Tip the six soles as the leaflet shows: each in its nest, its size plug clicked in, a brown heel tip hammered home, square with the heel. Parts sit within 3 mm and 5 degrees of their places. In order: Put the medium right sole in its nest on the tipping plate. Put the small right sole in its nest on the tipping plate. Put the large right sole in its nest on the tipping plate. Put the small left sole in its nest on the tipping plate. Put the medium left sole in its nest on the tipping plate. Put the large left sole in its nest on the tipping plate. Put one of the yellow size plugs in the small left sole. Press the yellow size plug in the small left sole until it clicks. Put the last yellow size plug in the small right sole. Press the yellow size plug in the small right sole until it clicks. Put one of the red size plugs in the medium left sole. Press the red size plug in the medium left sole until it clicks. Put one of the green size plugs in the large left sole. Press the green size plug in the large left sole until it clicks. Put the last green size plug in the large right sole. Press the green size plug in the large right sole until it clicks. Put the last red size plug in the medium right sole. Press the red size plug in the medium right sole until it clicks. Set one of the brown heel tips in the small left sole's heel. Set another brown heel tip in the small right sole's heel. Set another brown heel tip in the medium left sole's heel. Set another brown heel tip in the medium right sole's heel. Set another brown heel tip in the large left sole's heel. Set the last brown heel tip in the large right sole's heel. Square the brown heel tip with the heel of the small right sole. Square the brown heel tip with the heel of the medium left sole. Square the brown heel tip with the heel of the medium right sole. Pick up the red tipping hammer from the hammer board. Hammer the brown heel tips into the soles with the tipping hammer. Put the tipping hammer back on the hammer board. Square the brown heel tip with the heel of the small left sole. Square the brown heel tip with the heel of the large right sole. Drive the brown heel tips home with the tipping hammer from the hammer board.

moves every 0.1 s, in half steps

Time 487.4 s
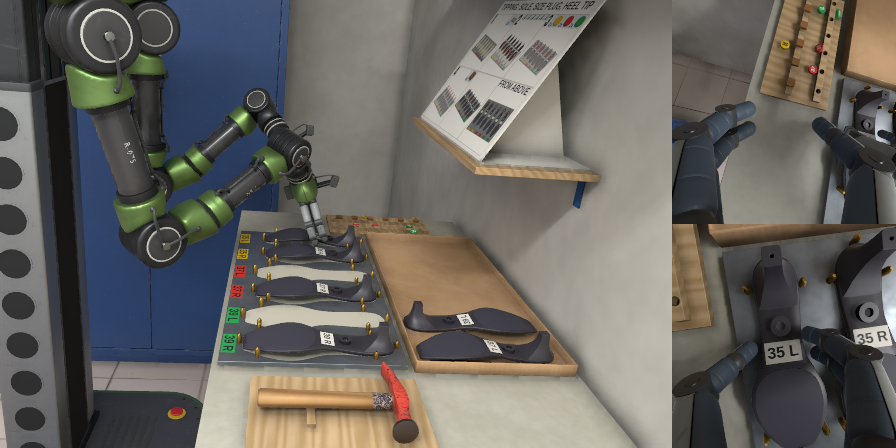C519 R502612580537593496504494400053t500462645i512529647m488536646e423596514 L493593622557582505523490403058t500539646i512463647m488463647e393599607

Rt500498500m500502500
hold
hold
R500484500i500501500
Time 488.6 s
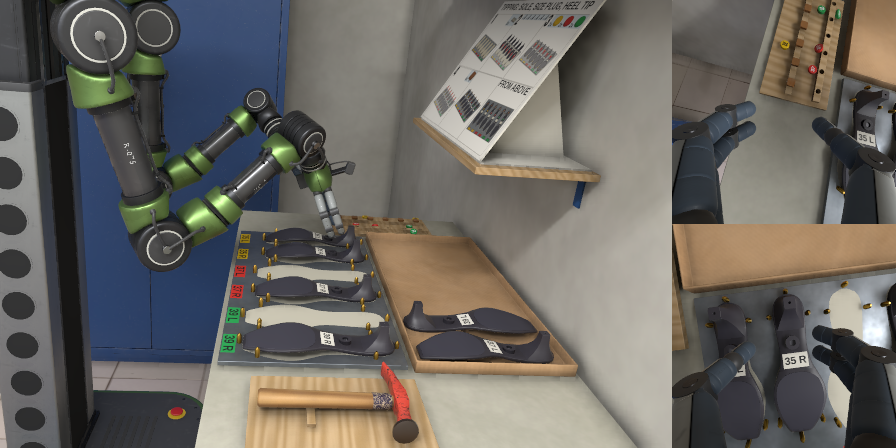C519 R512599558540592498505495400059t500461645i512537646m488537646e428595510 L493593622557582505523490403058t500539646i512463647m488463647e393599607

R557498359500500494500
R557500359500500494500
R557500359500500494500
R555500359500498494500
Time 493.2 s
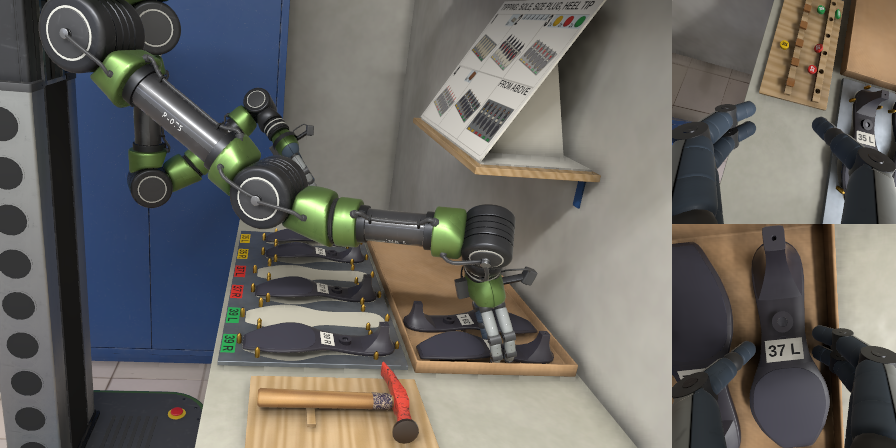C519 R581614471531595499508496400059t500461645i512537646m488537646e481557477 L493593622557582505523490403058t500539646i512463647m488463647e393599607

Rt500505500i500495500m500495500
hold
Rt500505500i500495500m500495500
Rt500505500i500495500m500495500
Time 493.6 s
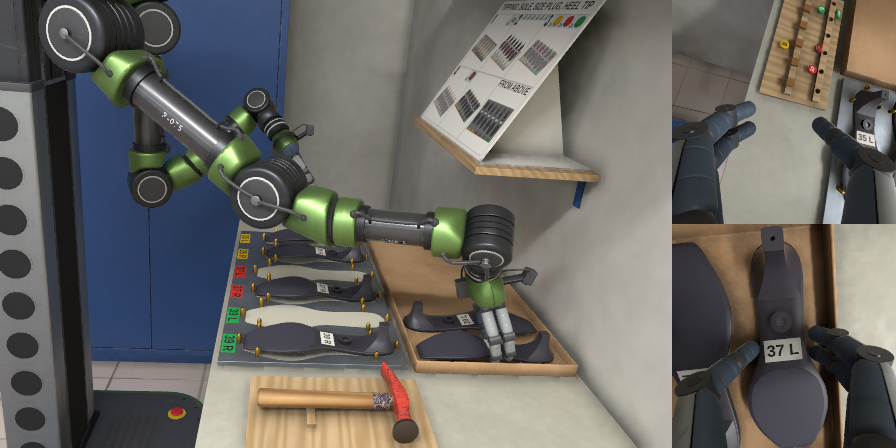C519 R581614470531595499508496400051t500465645i512533646m488534647e481557477 L493593622557582505523490403058t500539646i512463647m488463647e393599607

Rt500499500i500495500m500501500
Rt500499500i500495500m500501500
Ri500495500
Ri500495500
Ri500500501
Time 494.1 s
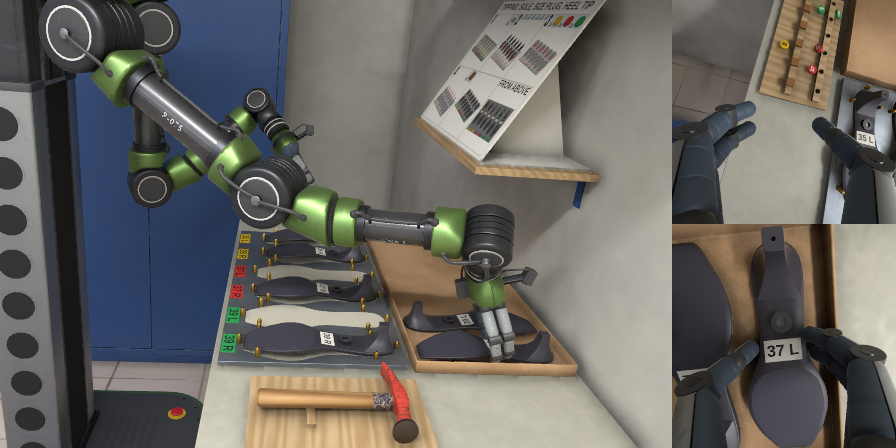C519 R581614470531595498508496400049t500465645i512526647m488534647e481557477 L493593622557582505523490403058t500539646i512463647m488463647e393599607

Rt500506499i500497499m500495499
Rt500512498i500492498m500491499
Rt500516497i500488497m500488498
R498488502m500488498
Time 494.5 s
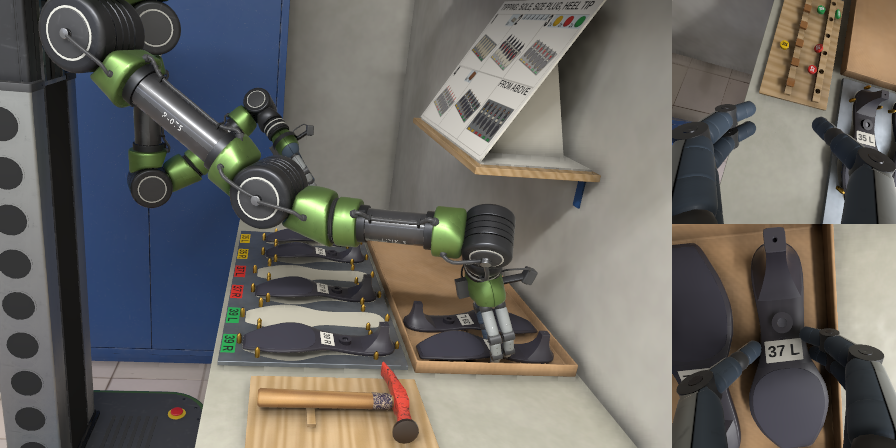C519 R581614471531595498508496400044t500468645i512524646m488533647e481557477 L493593622557582505523490403058t500539646i512463647m488463647e393599607

R496470502t500515497i500490498m500485497
R498450502500500498500i500489497
R498436500
R498430500498500496500
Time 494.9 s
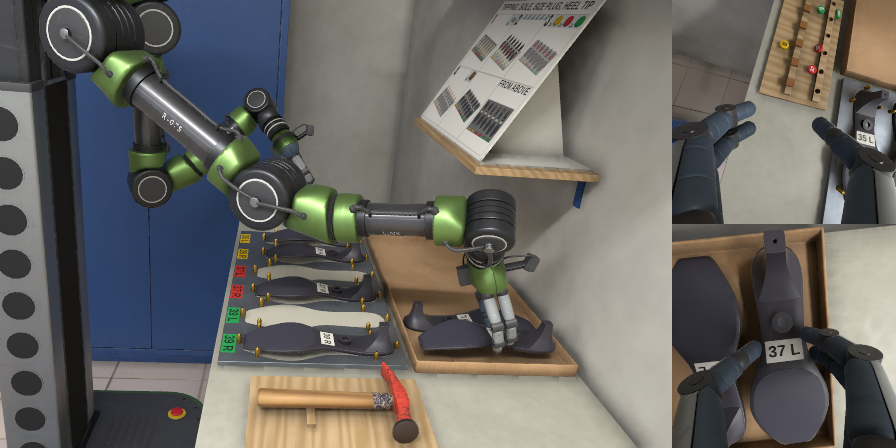C519 R581607471532595498508496400043t500469645i512524646m488533647e481558477 L494593622557582505523490403058t500539646i512463647m488463647e393599607

R496428500498500496500
R480434500498500494500
R450446499498500494500
R416464510498500494500
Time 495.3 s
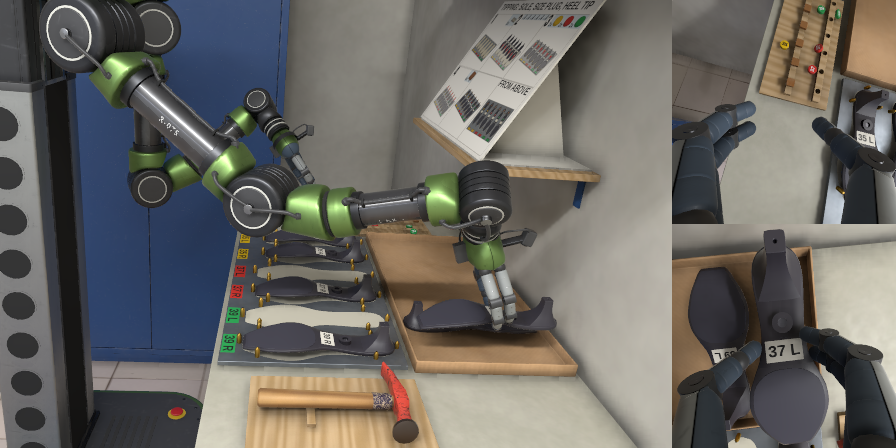C519 R577597470535594497508494400043t500469645i512524646m488533647e478561477 L494593622557582505523490403058t500539646i512463647m488463647e393599607

R393480535
R384490563500500496500
R384496589
R386498603500500498500
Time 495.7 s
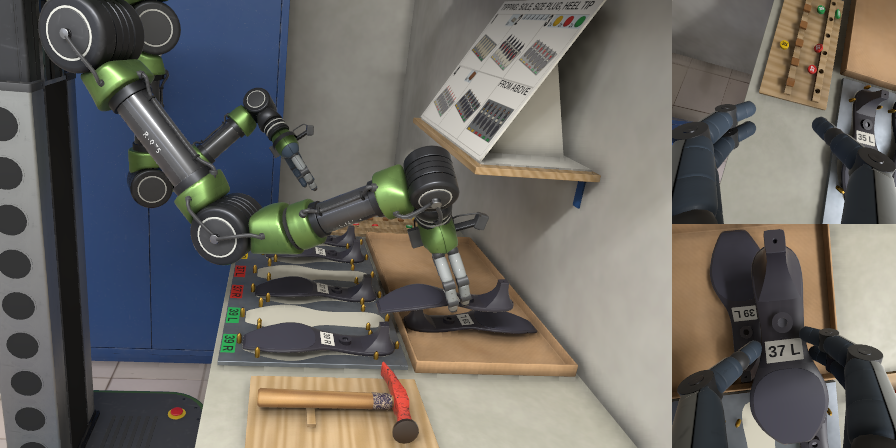C519 R559596480538593497507494400043t500469645i512524646m488533647e465576482 L493593622557582505523490403058t500539646i512463647m488463647e393599607

R387500609
R389500609
R389500609502500500500
R389500609
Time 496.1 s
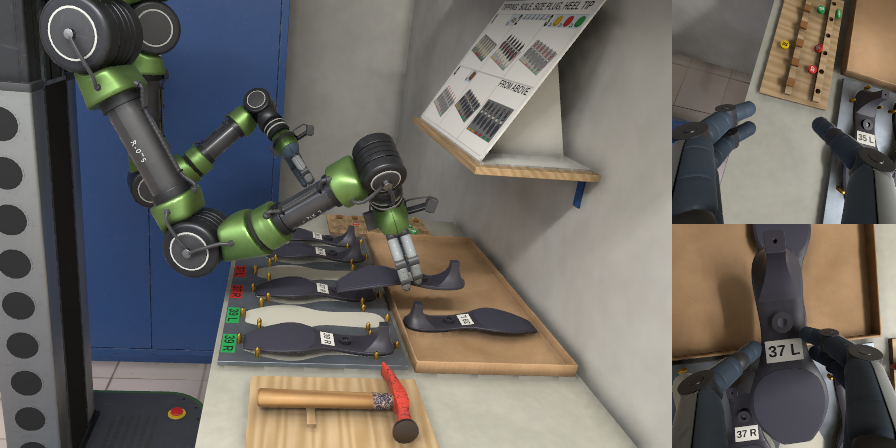C519 R542596497538592497507493400043t500469645i512524646m488533647e451587491 L493593622557582505523490403058t500539646i512463647m488463647e393599607

R389500611504500500500
R391500611
R391500609504498500500
R391500609504498502500
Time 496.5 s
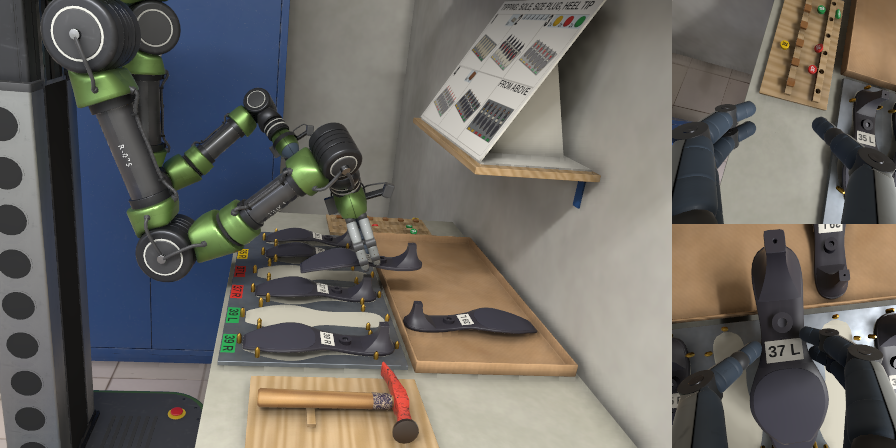C519 R524596515538592498507495400043t500469645i512524646m488533647e436593497 L493593622557582505523490403058t500539646i512463647m488463647e393599607

R389498609504498504500
R398508602502500506500
R408524590502500510500
R430542568500500510500
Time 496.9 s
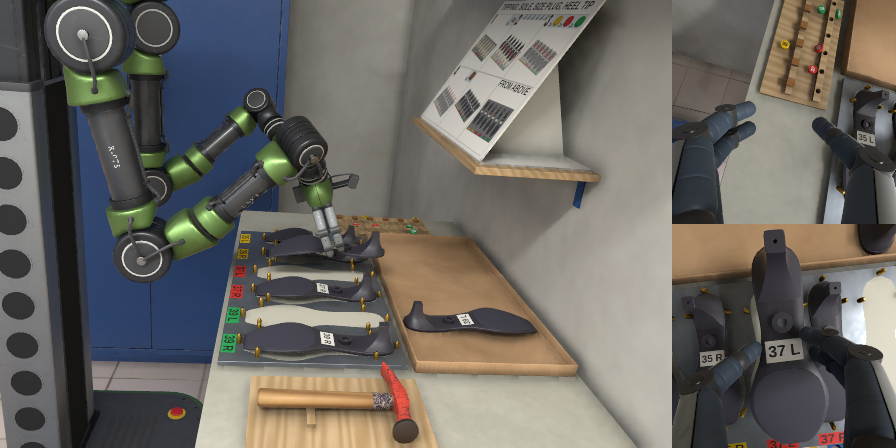C519 R509598531535594499508496400043t500469645i512524646m488533647e424597501 L493593622557582505523490403058t500539646i512463647m488463647e393599607

R457556543500500510500
R478554519
hold
R496516500
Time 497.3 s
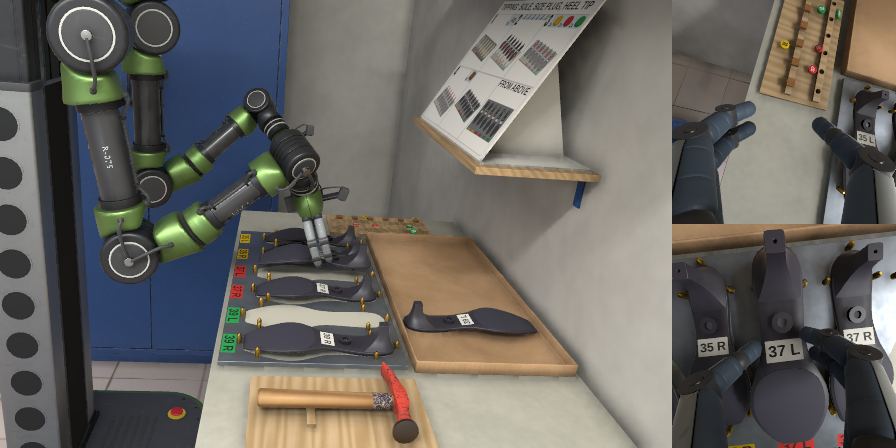C519 R505606534532595498508496400043t500469645i512524646m488533647e418598501 L494593622557582505523490403058t500539646i512463647m488463647e394599607

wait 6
R500500498
hold
hold
hold
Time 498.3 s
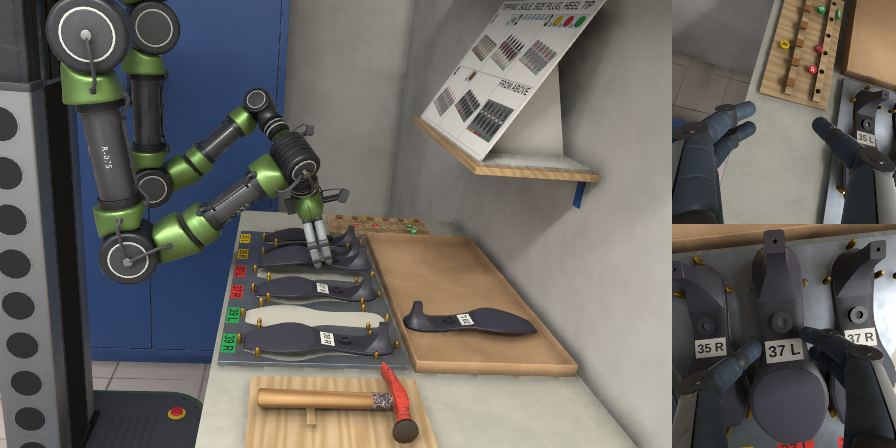C519 R505606534532595498508496400043t500469645i512524646m488533647e417598501 L493593622557582505523490403058t500539646i512463647m488463647e393599607

R498506500498500498500
R496512500496500494500
R496520500496500494500
R496524500
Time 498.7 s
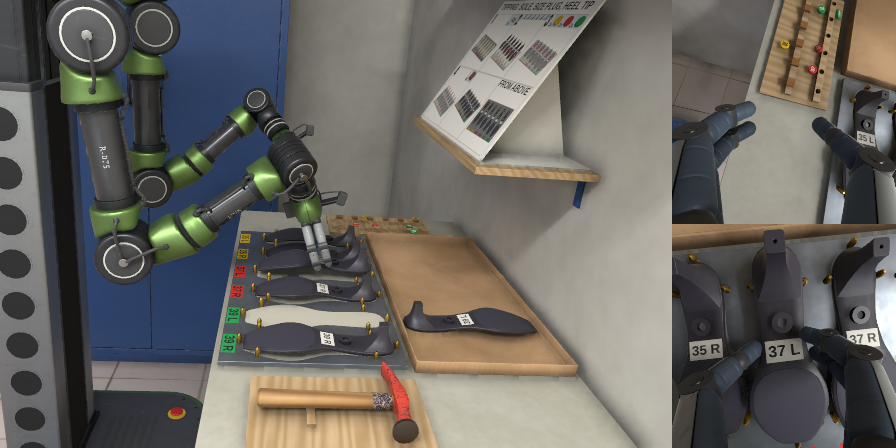C519 R505608534534594497508494400043t500469645i512524646m488533647e415598500 L493593622557582505523490403058t500539646i512463647m488463647e393599607

R498526500498500498500
R498526500
Ri500490498
R498508500
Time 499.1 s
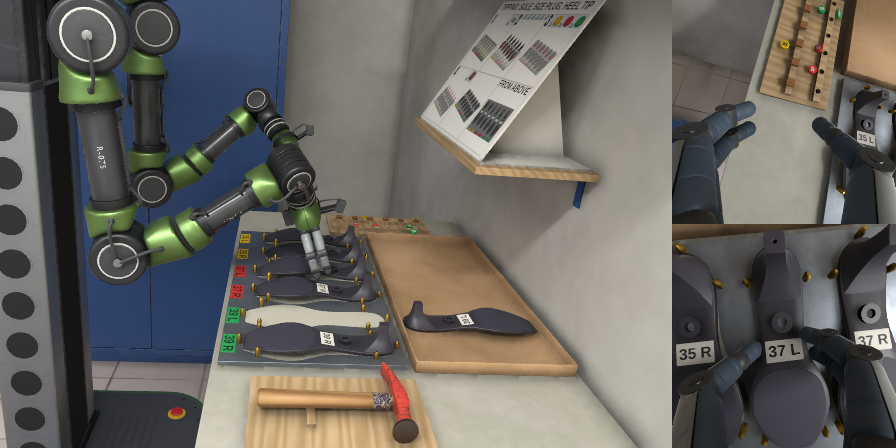C519 R505612534534594496507493401043t500469645i512524647m488533647e413598500 L493593622557582505523490403058t500539646i512463647m488463647e393599607

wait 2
Rt500511498i500493498m500488498
Rt500504499i500497499m500496499
Rt500499500i500501500m500501500
R498500498t500498500i500502500m500502500
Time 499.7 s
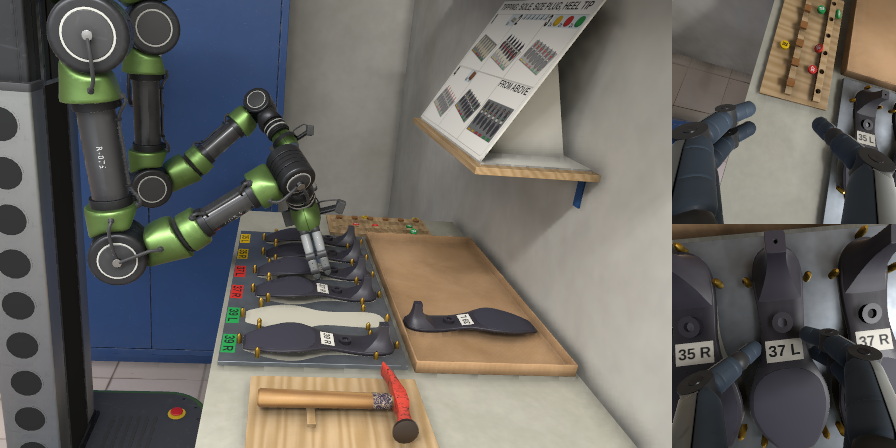C519 R505612534534594496507493401045t500468645i512524647m488534647e413598500 L493593622557582505523490403058t500539646i512463647m488463647e394599607

Rt500497500i500504500m500503500
Rt500496500i500505500m500504500
Rt500495500i500511500m500504500
Rt500498501m500501500
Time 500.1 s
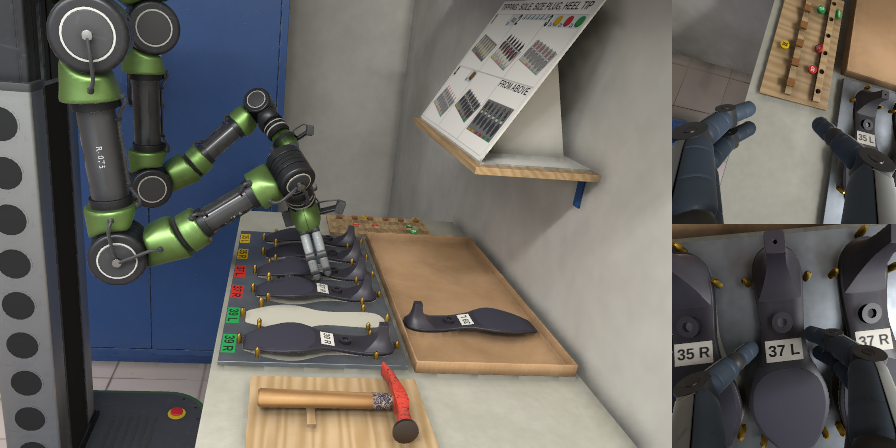C519 R505613534534594496508493401054t500463645i512530647m488538647e412598500 L493593622557582505523490403058t500539646i512463647m488463647e394599607

Rm500498500
Rm500498500
hold
hold
R498496500 L498496500
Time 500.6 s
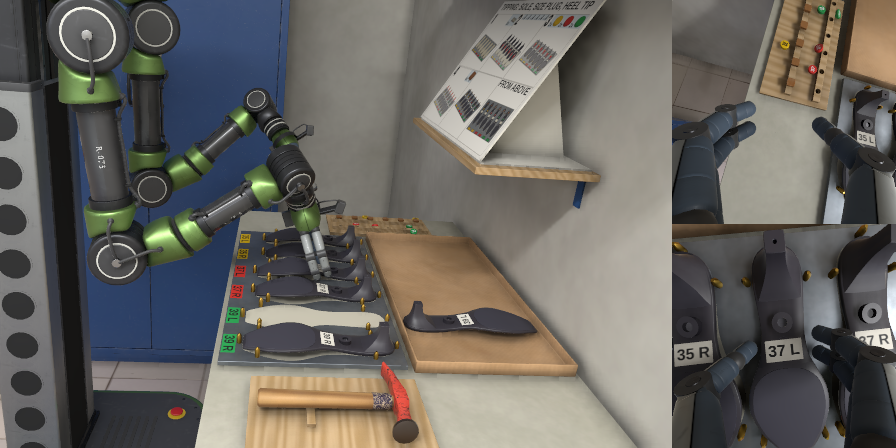C519 R505613534534594496507493401057t500463646i512536647m488537647e412598500 L493593622557582505523490403058t500539646i512463647m488463647e394599607

R498486500e500488500 L498486500e498486500
R498470500e500472500 L498470500e498472500
R500454500e500456500 L498452500e498456500
R498438500e504446500 L498438500e502448502
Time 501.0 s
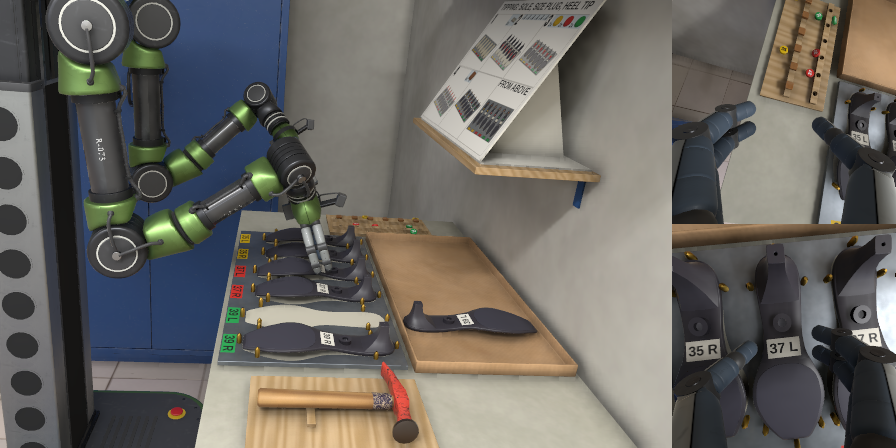C519 R505608534534594496507493401057t500463646i512536647m488537647e413595500 L493588622557582505523490403058t500539646i512463647m488463647e394595607

R498432500e506442502 L498432500e506444502
R498432500e506442502 L498432500e506442502
R500438500e502442500 L498438498e502442500
R498438500e502442500 L498438498e500442500
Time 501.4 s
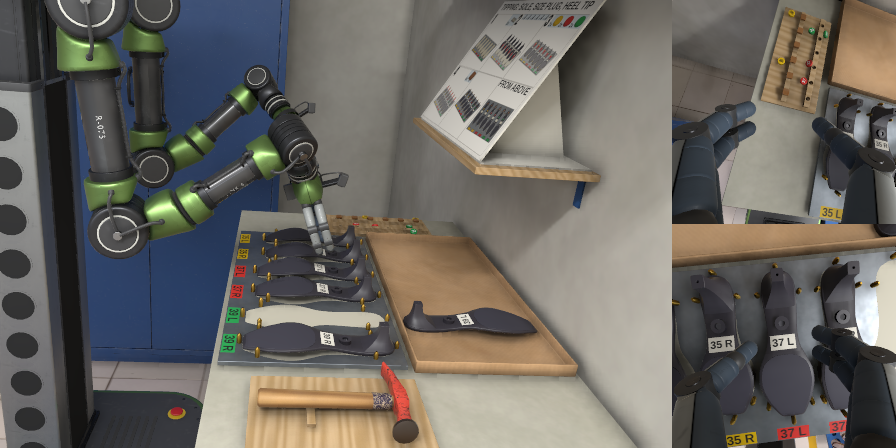C519 R505597534534594496507493401057t500463646i512536647m488537647e413586500 L493577622557582505523490403058t500539646i512463647m488463647e395586608

R498440500e500442500 L498440498e498442500
R498440500e500442500 L498440500e500442500
R498442498e500442500 L498442500e498442500
R498440498e500442500 L498442500e500442500
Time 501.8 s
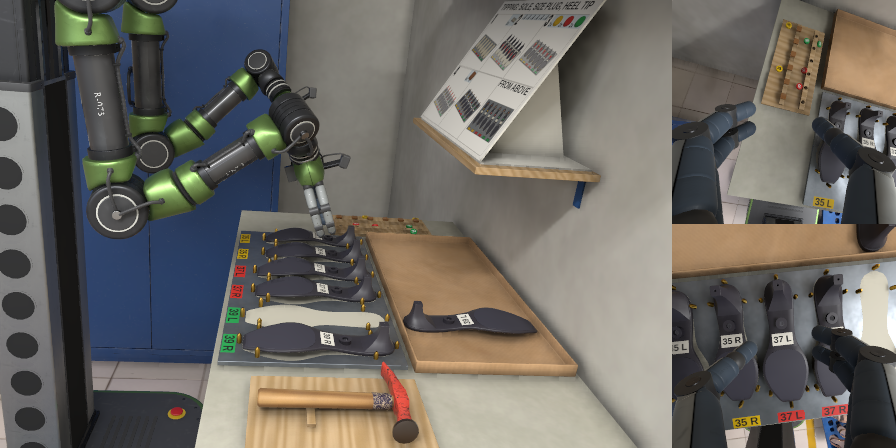C519 R505588534534594496507493401057t500463646i512536647m488537647e413576500 L493568622557582505523490403058t500539646i512463647m488463647e395577608

R498442498e500442500 L498442500e498442500
R498448500e496442500 L498448500e494442498
R498460500e494448498 L498460500e490448496
hold
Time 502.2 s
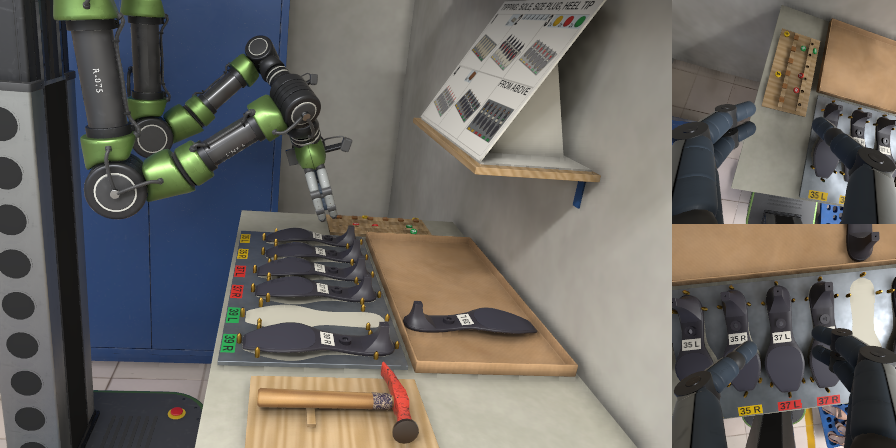C519 R505580534534594496507493401057t500463646i512536647m488537647e413567500 L493560622557582505523490403058t500539646i512463647m488463647e394567607

hold
hold
hold
R518506480502500498500t500495500i500505500m500504500 L482504484498506502500
R539516457502500496500t500493500i500507500m500506500 L461514465496512506500
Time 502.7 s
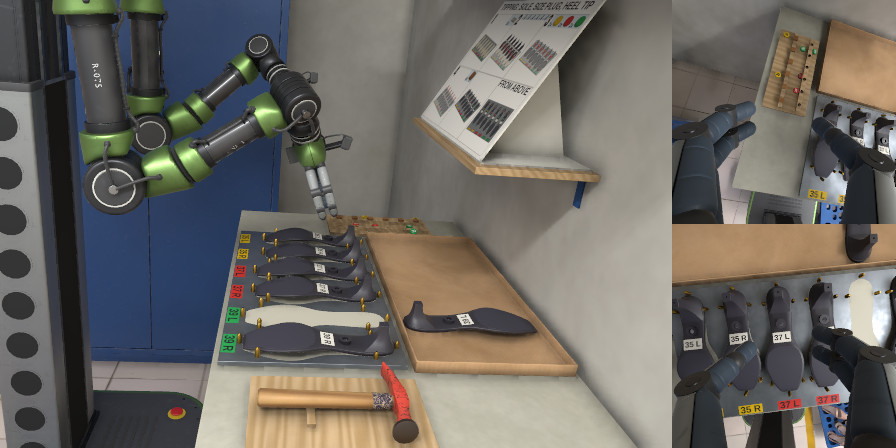C519 R505580534535594496508493401058t500462646i512537647m488537647e412565500 L493560622557582505523490403058t500539646i512463647m488463647e393565607

R564528429504498492500 L435524440492520512500
R580536410504498490500 L418532424490526516500
R592540400504498488500i500501500 L406538414488530520500
R597544394504500488500 L402540412488532520500
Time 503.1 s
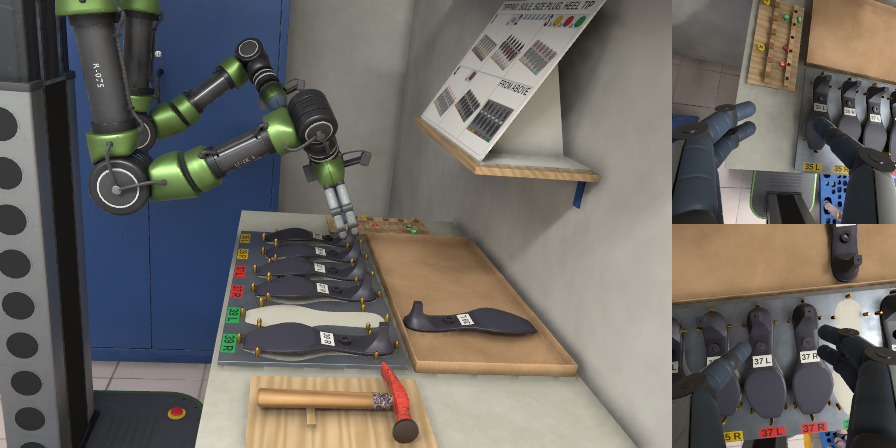C519 R517585521538592499508495400069t500456646i512543647m488542647e417565499 L482565611550586494512486402058t500539646i512463647m488463647e384564603

R599542394504500488500 L400540412487532522500
R599544394504498490500 L400540412488532520500
R598544396504498490500 L400540412488532520500
R598544398504498490500 L400542410488532520500
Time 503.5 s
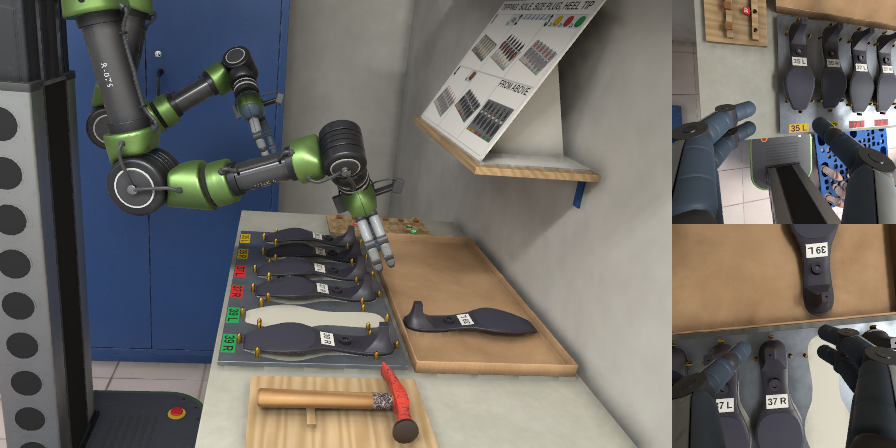C519 R534592505543590502509498400070t500456646i512543647m488543647e428563496 L466571596539590480496480402058t500539646i512463647m488463647e371562600

R602542410 L400542410487534522500
R608542427502500494500 L400542410487534522500
R613540453500500498500 L400542412487534522500
R615540477500500504500 L402542412487532522500
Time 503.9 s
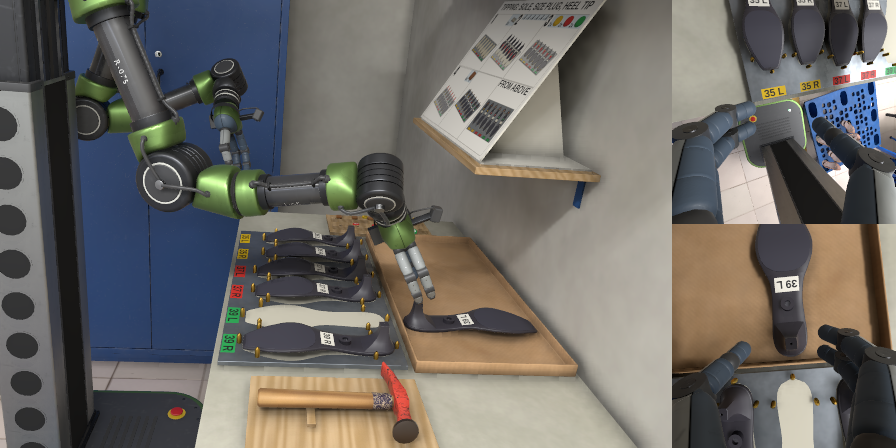C519 R551600492546589504510500400070t500456646i512543647m488543647e443557490 L450578581523592469481473406058t500539646i512463647m488463647e359558602

R610538495498500508500 L402542414488532520500
R604538504498500512500 L404540416488530520500
R584540508498500514500 L416534428488526518500
R564538510498500516500 L431526442490522514500
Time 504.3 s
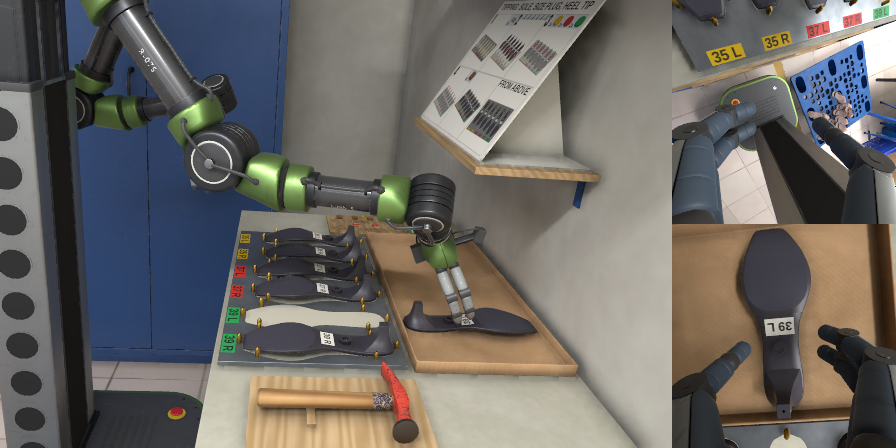C519 R568607491541591504510500400070t500456646i512543647m488543647e463545487 L435585567507592461469465412058t500539646i512463647m488463647e351554612

R536526509 L457518463
L476508481496508504500
R504502502
hold
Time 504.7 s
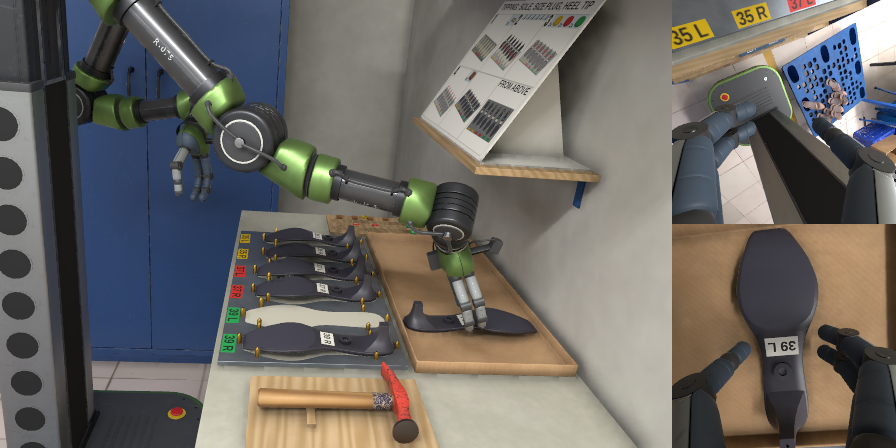C519 R573610492536593503510499400070t500456646i512543647m488543647e471538487 L429587563501591458465461415058t500539646i512463647m488463647e350553616

hold
hold
R502508502500500506500 L500500500
R506516502500502510500
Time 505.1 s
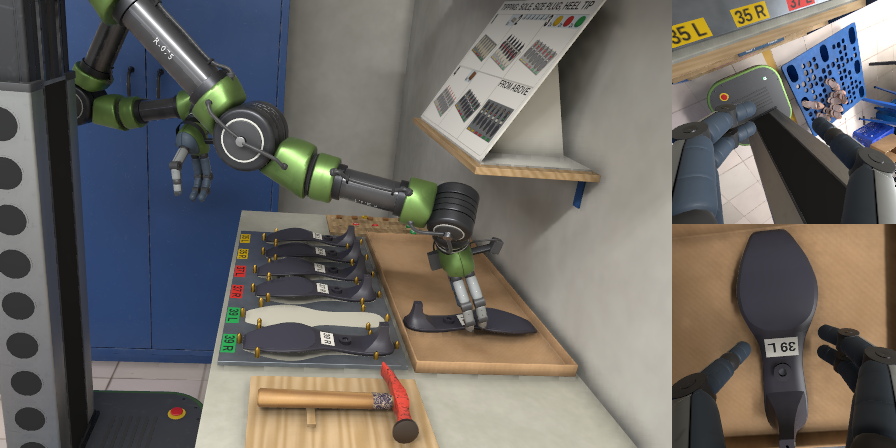C519 R573611492536593503510499400070t500456646i512543647m488543647e472537487 L429587562501591458465461415058t500539646i512463647m488463647e350553616

R510522502500502512500
R508520502498502512500
hold
hold
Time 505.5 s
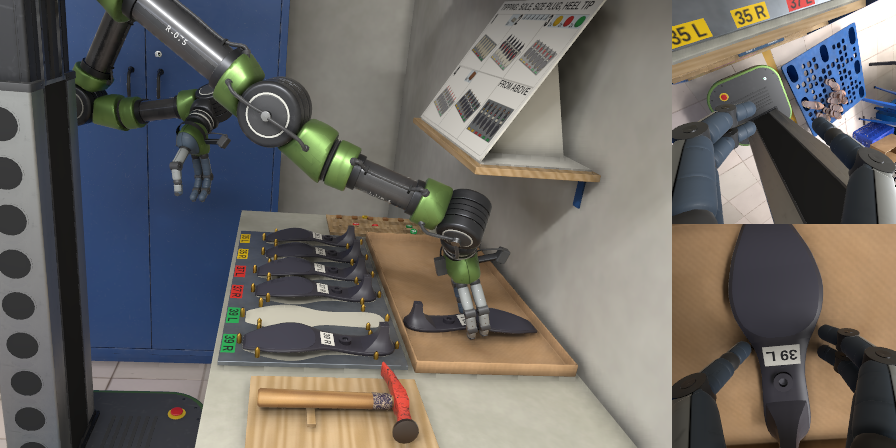C519 R575614492530595502509499400070t500456646i512543647m488543647e482525486 L429587562501591458465461415058t500539646i512463647m488463647e350553616

hold
hold
R496500500
hold
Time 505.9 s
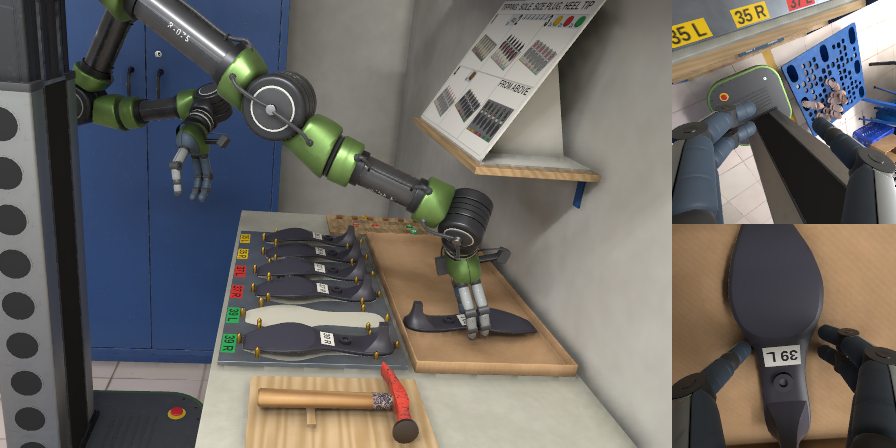C519 R575614492529596501509499400070t500456646i512543647m488543647e483524486 L429587562501591458465461415058t500539646i512463647m488463647e350553616

hold
Rm500501500
Rt500505500i500495500m500495500
hold
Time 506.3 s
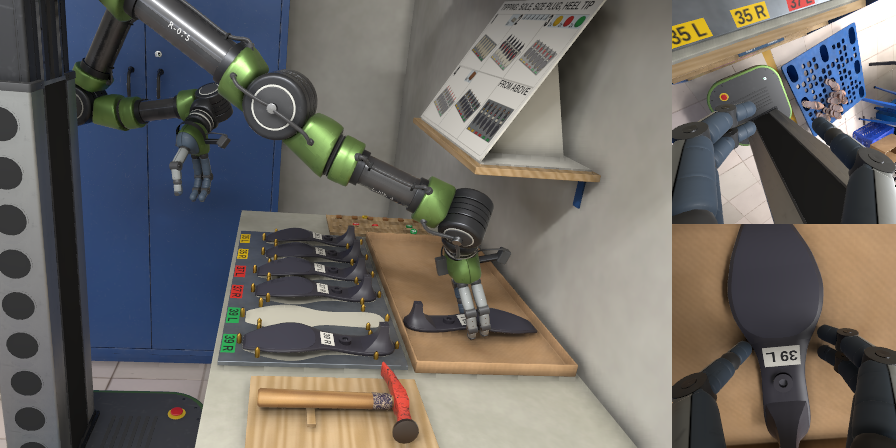C519 R575614492529596501509499400066t500458646i512541647m488542647e483524486 L429587562501591458465461415058t500539646i512463647m488463647e350553616

Ri500495500
Rt500499500i500495500m500495500
Ri500500499m500495500
Rt500501500m500499500
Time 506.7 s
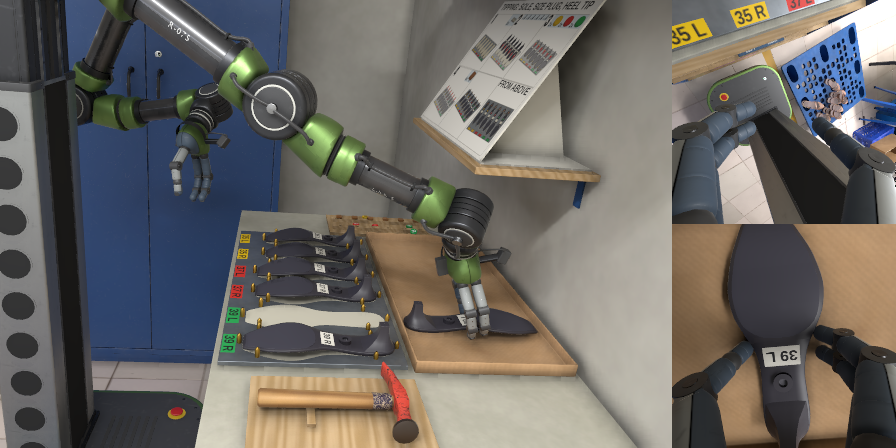C519 R575614492529596501509499400064t500458646i512538646m488540646e483524486 L429587562501591458465461415058t500539646i512463647m488463647e350553616

Rt500507499i500496500m500496500
Rt500514497i500491499m500491499
Rt500517497i500487499m500487499
Rt500513498i500486498
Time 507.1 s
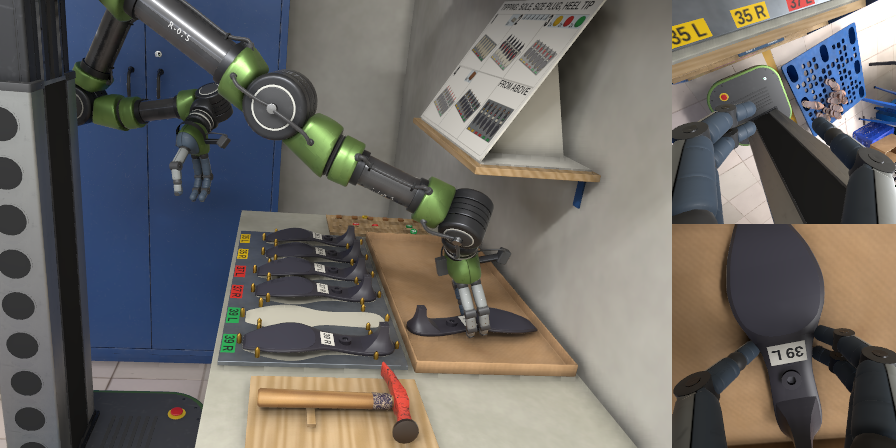C519 R575614492529596501509499400054t500466645i512538646m488536646e483524486 L429587562501591458465461415058t500539646i512463647m488463647e350553616

R498490502502500498500t500514498i500481497m500489499
R498474502502500494500
R496456502502500490500
R496442500502500486500t500515497
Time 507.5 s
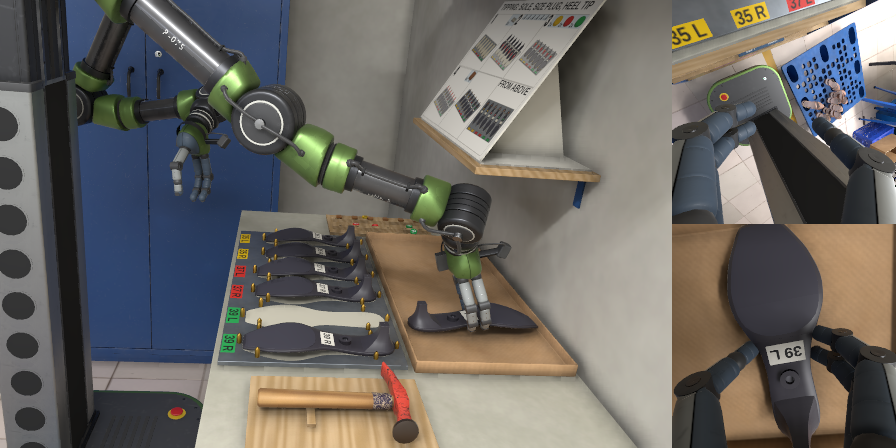C519 R575611492532595502509499400053t500465645i512536646m488534646e479530486 L429587562501591458465461415058t500539646i512463647m488463647e350553616

R486444500500500488500
R474454497500500490500
R464456497
R460448497
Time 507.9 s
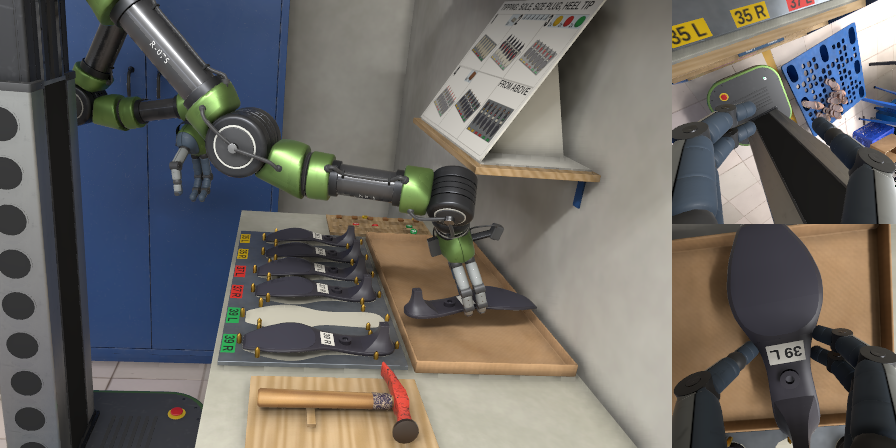C519 R571603492537593503509499400053t500465645i512536646m488534646e469540487 L429587562501591458465461415058t500539646i512463647m488463647e350553616

R454438497500500498500
R440438495500500498500
R418450492502500494500
R396468492502500488500
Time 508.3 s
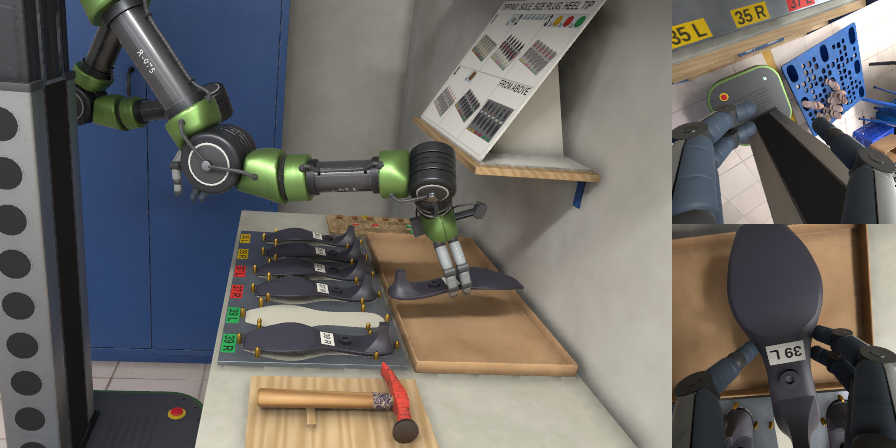C519 R562594491539592503509499400053t500465645i512536646m488534646e459548488 L429587562501591458465461415058t500539646i512463647m488463647e350553616

R390482491502500484500
R400490494500500484500
R428494494500500488500
R458496497
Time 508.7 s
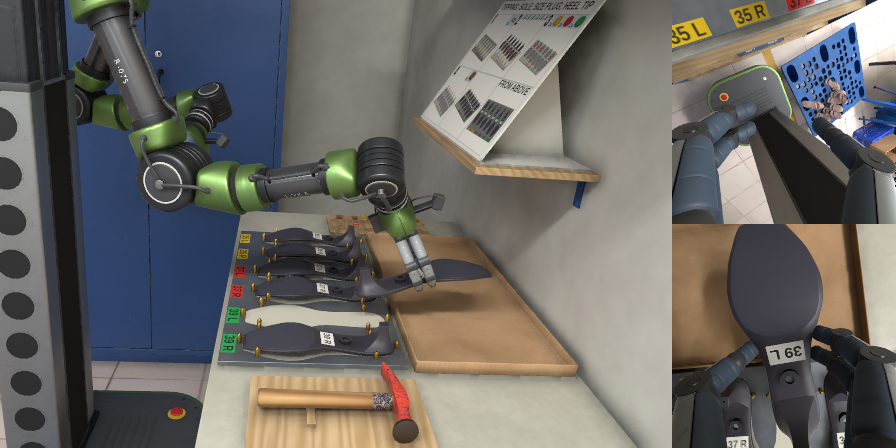C519 R548592490546589503509499400053t500465645i512536646m488534646e441558490 L429587562501591458465461415058t500539646i512463647m488463647e350553616

hold
hold
hold
hold
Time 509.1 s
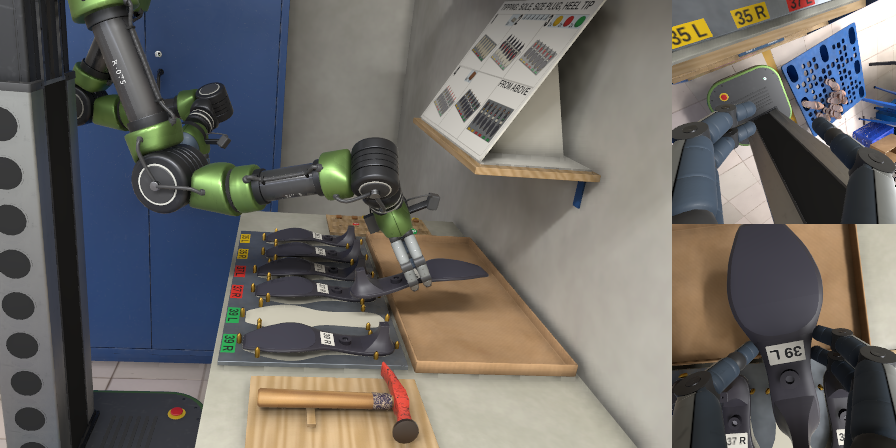C519 R546592490547588503509499400053t500465645i512536646m488534646e439559490 L429587562501591458465461415058t500539646i512463647m488463647e350553616

R492498500498490494500
R486500500494478484500
R480502500487468472500
R476502499481460464500
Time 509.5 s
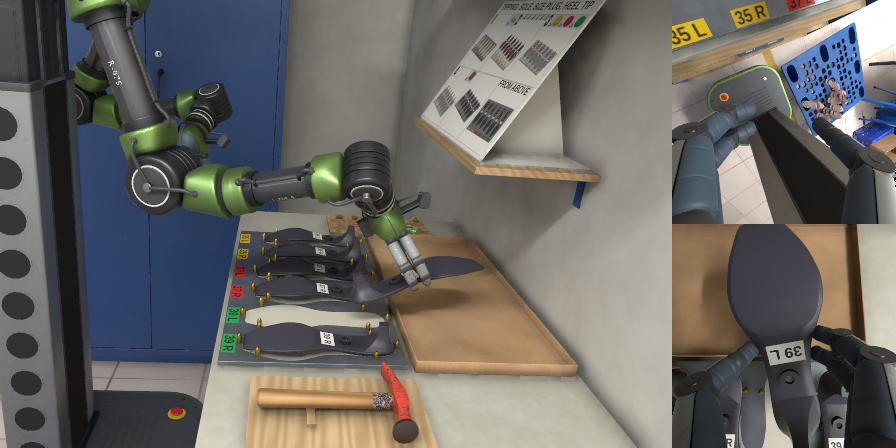C519 R544593489554584506520494402053t500465645i512536646m488534646e437560490 L429587562501591458465461415058t500539646i512463647m488463647e350553616

R474502499477454461500
R472500499473450465500
R470502497469448469500
R470502497467446473500
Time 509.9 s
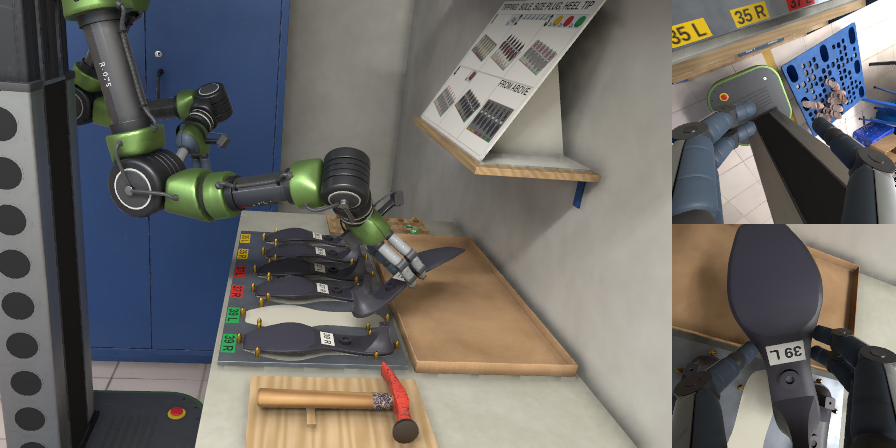C519 R541593489566574510540477411053t500465645i512536646m488534646e429562491 L429587562501591458465461415058t500539646i512463647m488463647e350553616

R470502497463448473500
R470502499461448475500
R468502499459450477500
R468498499456450479500
